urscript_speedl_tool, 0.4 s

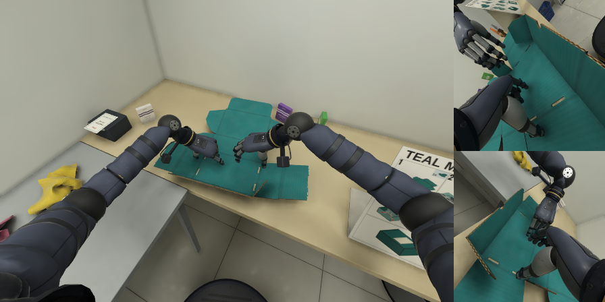R 85 515 401, 3 99 10, -95 0 31, 74, tips 15 4 127, 21 93 126, 4 93 125, -12 93 122, -28 95 107. L -68 589 468, 9 96 28, -96 1 28, 66, tips 14 10 123, 16 -100 125, 6 -44 74, -10 -40 66, -21 -39 60. Base. Head 6 49. Camera 604, 0 75 66, 100 0 0

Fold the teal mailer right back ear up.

speedl(in_tool([0.041, 0.069, 0.116, 0.00, 0.22, 0.06]), a=5) # right
rq_move(62) # right
set_thumb([0.000, 0.007, -0.004]) # right
set_index([0.000, -0.011, -0.003]) # right
set_middle([0.000, -0.020, -0.002]) # right
set_ring([0.000, -0.005, 0.000]) # right
set_little([0.003, -0.011, 0.003]) # right
speedl(in_tool([0.000, 0.000, 0.000, 0.00, 0.00, 0.00]), a=5) # left
rq_move(119) # left
set_thumb([0.000, 0.000, 0.000]) # left
set_index([0.000, 0.000, 0.000]) # left
set_middle([0.000, 0.000, 0.000]) # left
set_ring([0.000, 0.000, 0.000]) # left
set_little([0.000, 0.000, 0.000]) # left
set_base([0.000, 0.000, 0.000])
set_head([0.00, 0.00])
